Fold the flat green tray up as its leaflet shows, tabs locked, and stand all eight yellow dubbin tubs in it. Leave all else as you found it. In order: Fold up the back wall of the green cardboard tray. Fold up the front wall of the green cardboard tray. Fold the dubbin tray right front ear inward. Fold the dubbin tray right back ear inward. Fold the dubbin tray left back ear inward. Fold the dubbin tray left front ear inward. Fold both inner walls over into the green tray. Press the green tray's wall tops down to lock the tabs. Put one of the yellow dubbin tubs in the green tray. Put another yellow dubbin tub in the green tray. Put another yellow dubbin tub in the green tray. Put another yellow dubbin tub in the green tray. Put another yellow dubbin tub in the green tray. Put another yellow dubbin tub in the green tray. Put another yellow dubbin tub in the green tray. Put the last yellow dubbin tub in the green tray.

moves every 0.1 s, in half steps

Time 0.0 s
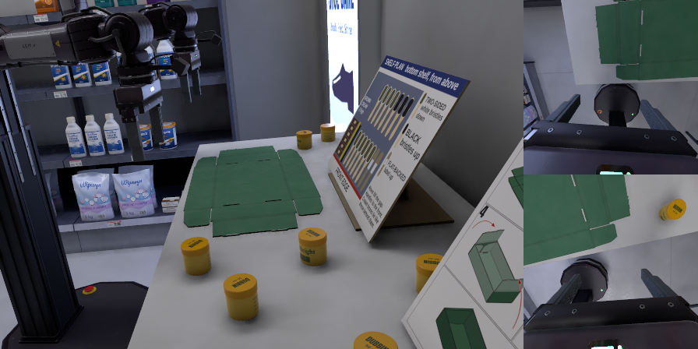C520 R442560455500600500491500400110e358507488 L447556565500600500491500400110e364508601

R498498502 L498498502
B502498501
B509494502
B517489505
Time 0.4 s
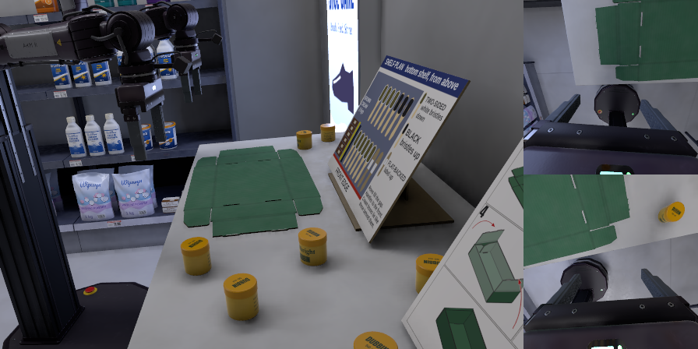C520 R444560454500600500491500400110e360507487 L449555565500600500492500400110e365508600

L504502496 B525484507
B533479509
B540475511
B545472513
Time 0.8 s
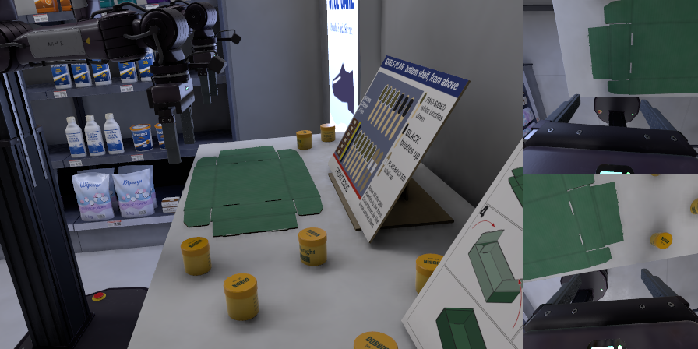C520 R462560446500600500494500400110e375507478 L464556556500600500495500400110e377508590

B548470514
B550468514
B551468514
B550469514
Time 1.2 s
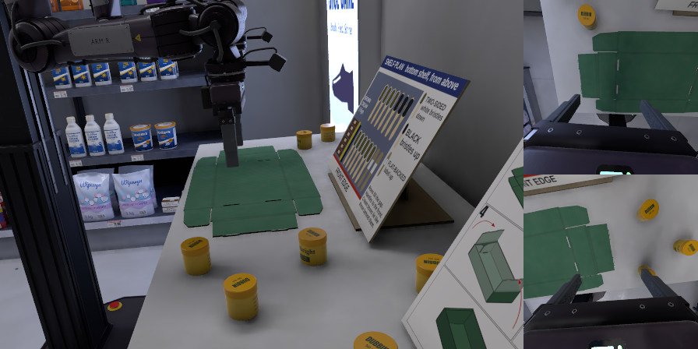C520 R488560435500600500499500400110e398507464 L484556546500600500499500400110e396508576

B548470514
B545471513
B540475511
B533479509
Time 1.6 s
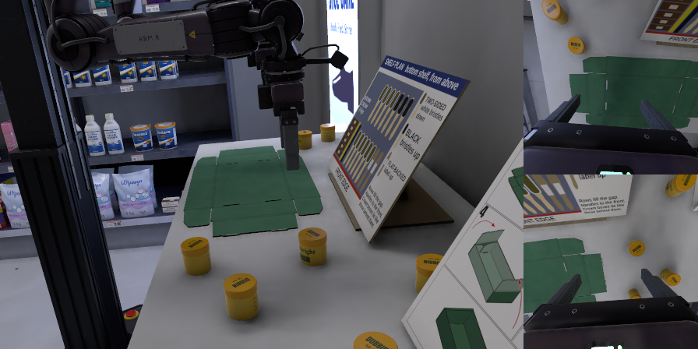C520 R511561427500600500503500400110e420507452 L503556538500600500503500400110e413508565

B526483508
B518488506
B510494503
hold
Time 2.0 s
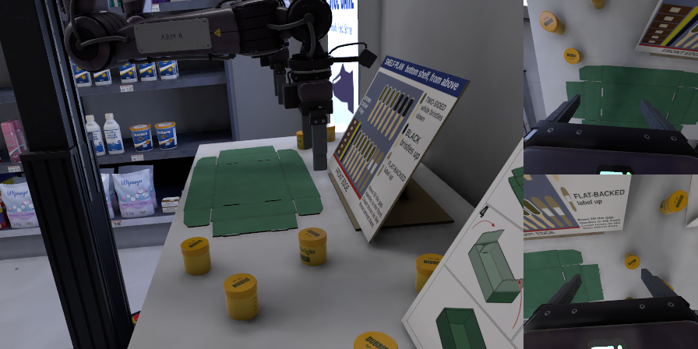C520 R518560425500600500504500400110e430507448 L509556535500600500504500400110e421508560

hold
hold
hold
hold
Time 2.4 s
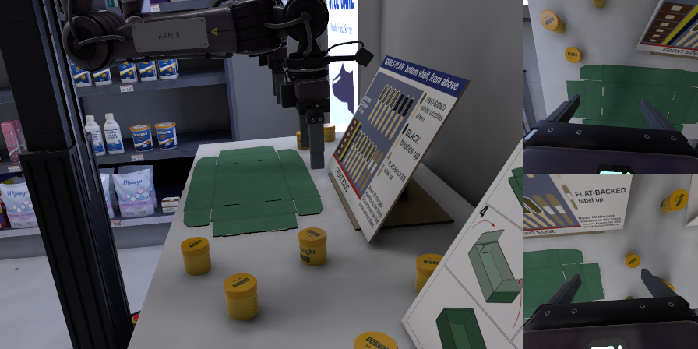C520 R518560425500600500504500400110e430507448 L508556536500600500504500400110e421508560

hold
hold
hold
hold
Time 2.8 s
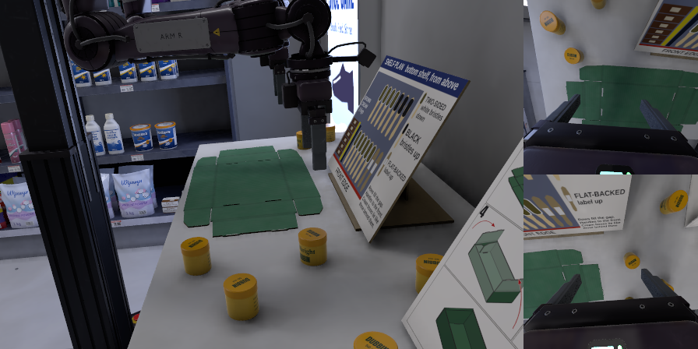C520 R518560425500600500504500400110e430507447 L509556535500600500504500400110e421508560

hold
R498502500 L498502502
R500514500e504514498 L500514500e504514498
R500530500e504532498 L500530500e504532498
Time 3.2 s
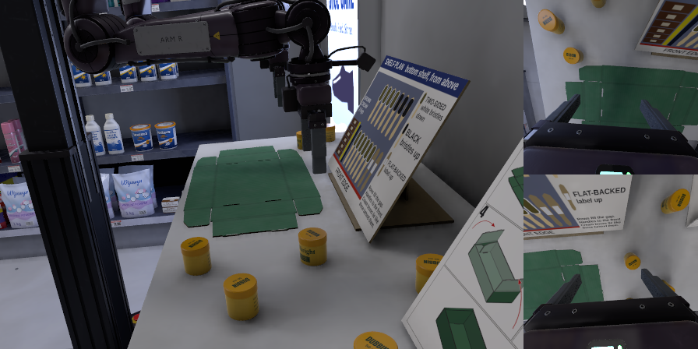C520 R518563425500600500504500400110e430508447 L509558535500600500504500400110e421509560

R498542502e504542498 L498544500e504542500
R498548502e502542498 L498550502e502542500
R498546502e502540498 L498546502e502540498
R498540500e504540500 L498538500e504540498
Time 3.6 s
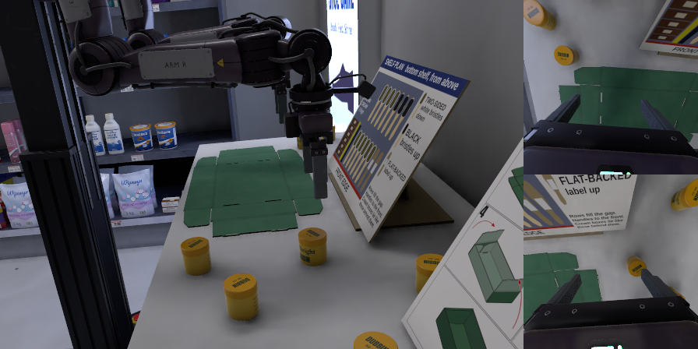C520 R518573425500600500504500400110e430518447 L509569535500600500504500400110e421518560

R498536500e504540500 L498538500e504540500
R498534502e504540500 L498536502e504540500
R498524502e504540502 L498524502e504540498
R498510500 L498508502
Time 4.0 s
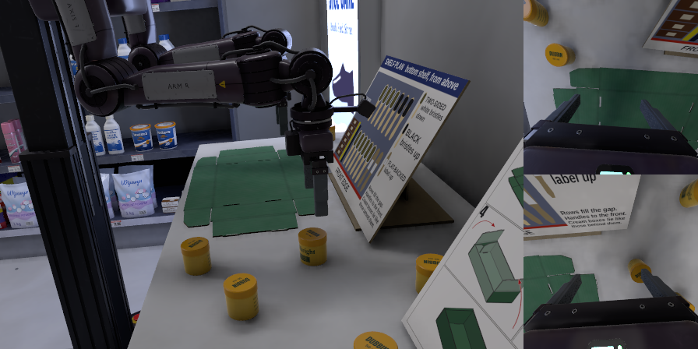C520 R518580425500600500504500400110e430527447 L509576535500600500504500400110e421527560

hold
hold
hold
hold
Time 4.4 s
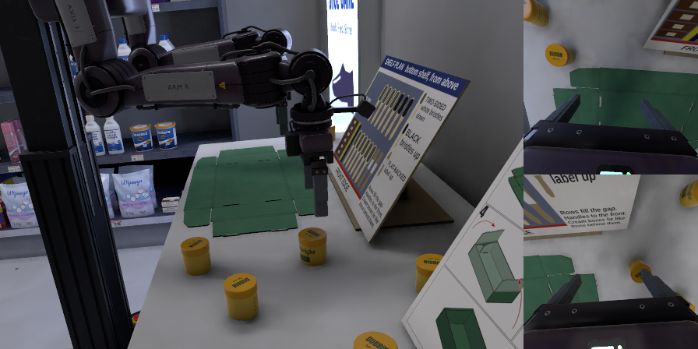C520 R518580425500600500504500400110e430527447 L509575535500600500504500400110e421528560

R481498525500500498500 L506504496500498498460
R464500548500500496500 L514506491500498496500
R448502569500500494500 L521506487500496494500
R440500581500498492500 L525506485500496494500
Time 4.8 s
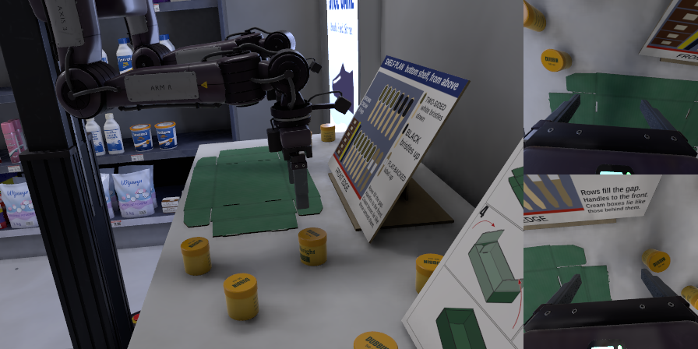C520 R512580434503600500504500400110e421528450 L512577533502600500506500400110e424527560

R437502587501498490500 L527506483498496492500
R437502587501500490500 L529508480498494492500
R436502585502500492500 L529510482500494492500
R438502585502500492500 L529510482500496494500
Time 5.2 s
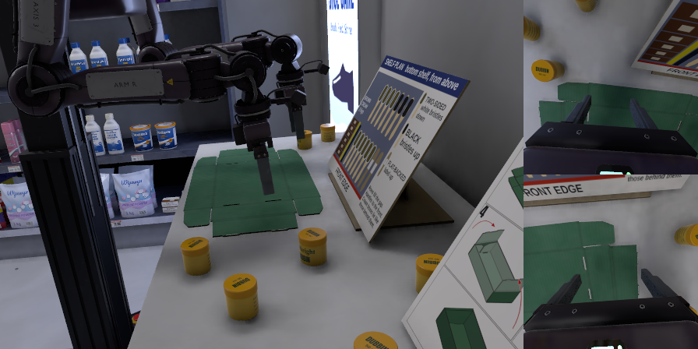C520 R496581456511599500505500400110e402525447 L519579529508600500511499401070e429527559

R440502585500498492500 L527512483500496494500
R439502587500498492500 L525514483500496492500
R437502587502498492500 L521516487500496494500
R437504587502498494500 L517520489498496496500
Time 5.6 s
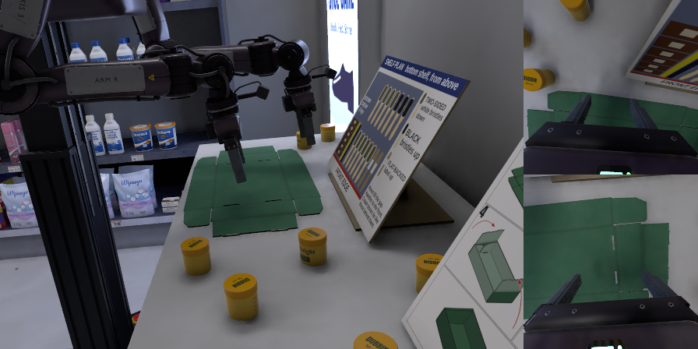C520 R484581473516599500506499400110e397520427 L524582526512599500513499401070e433526558

R442518581502500500500 L514522491498498496500
R450534569500500508500 L510524493500498496500
R468554546499498520500 L506524498
R487568523500498530500 L502524500
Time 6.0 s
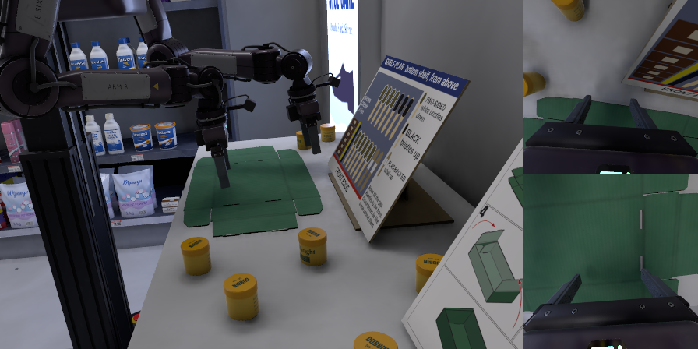C520 R473591487507600500506500400110e404521424 L527588524514599500515498401070e435525557

R492558508499500522500 L500524500
R496536502 L498524500
R500522498500500500500 L498520500
R500516498 L498516500
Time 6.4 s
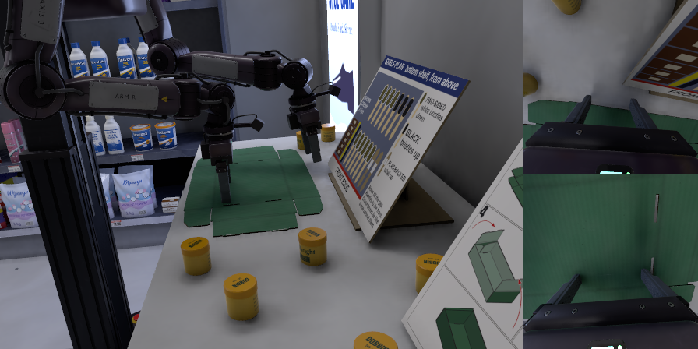C520 R473598488500600500506500400110e403524434 L527593524514599500515498401070e436525556

R498512498
hold
R498512498 L500500500
hold
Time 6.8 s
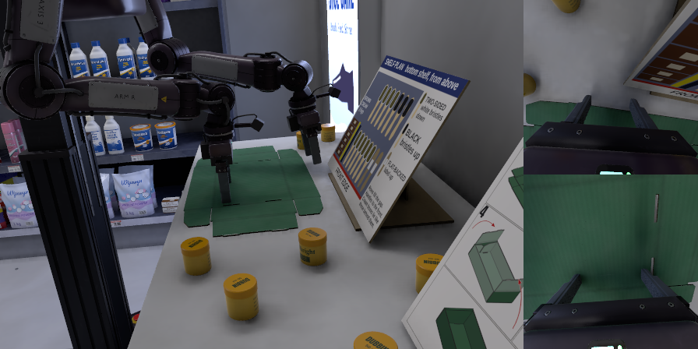C520 R473598488500600500506500400110e403524434 L527594524514599500515498401070e436525556

L498502500
R496518496498500500500 L496512500
R494522496 L492524500498500504500
R494522496496500500500 L492522498
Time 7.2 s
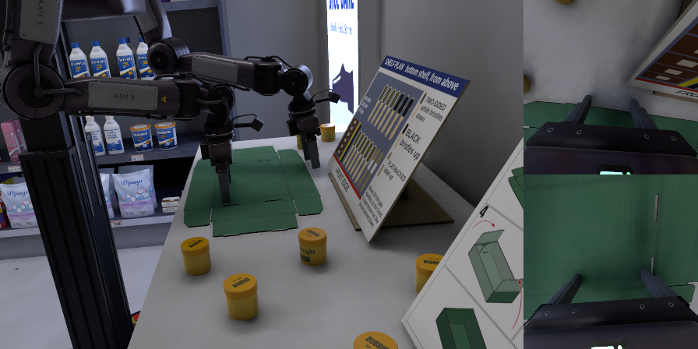C520 R473598488501600500506500400110e403524434 L526598524512599499515497401070e436525555

R496522496494500500500 L492512498496502504500
L488506499496502504500
R498522496 L486506501498500504500
L484506501
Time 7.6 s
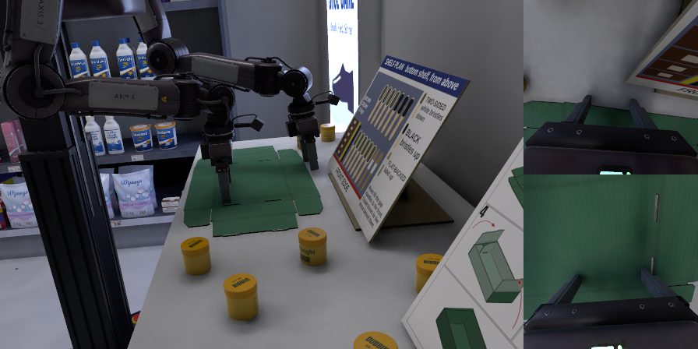C520 R473598488500600500506500400110e403524434 L525598524511599497514496401070e436525554

L482506501
R500522496 L480506501498498506500
L478506499498498508500
L478504497506498508500
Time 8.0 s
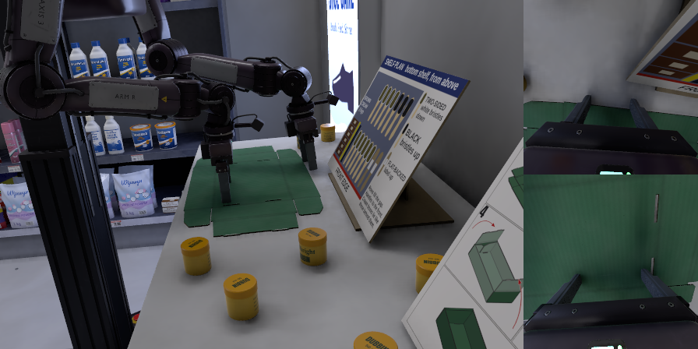C520 R473598488500600500507500400110e403524434 L525598524510599497513496401070e435525555

L478502497513498509500
L482500495514498507500
L484498495512500507500
L482500493505514510500
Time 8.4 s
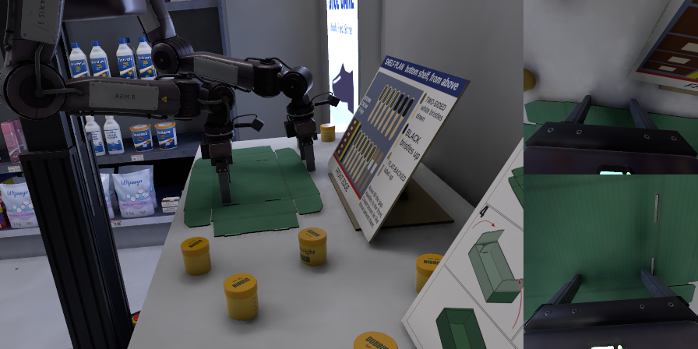C520 R473598488500600500507500400109e403524434 L524598524508599507511506401071e438525557

L480500493499524512500
L478498493495518510500
L474496493492508508500
L472490493492504506500
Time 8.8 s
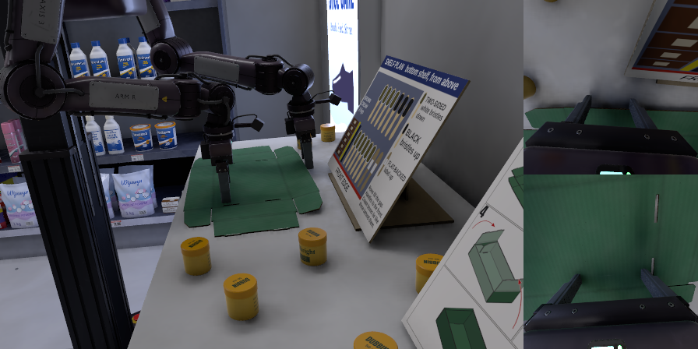C520 R472598488499600500508500400110e403524434 L523596524506600503503503400069e438525556

L470486494494504506500
L468482494496504504500
L466480494496504502500
L464480492498502500500
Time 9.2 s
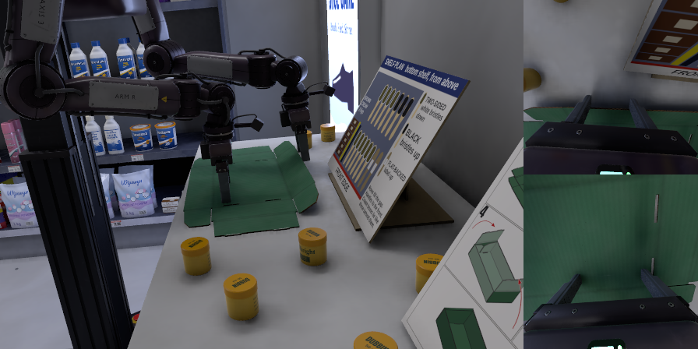C520 R472598488500600500508500400110e403524434 L521591524509600500505500400069e433526557

L460478492500502496500
L452478493500502494500
L446482493500502496500
L438492493
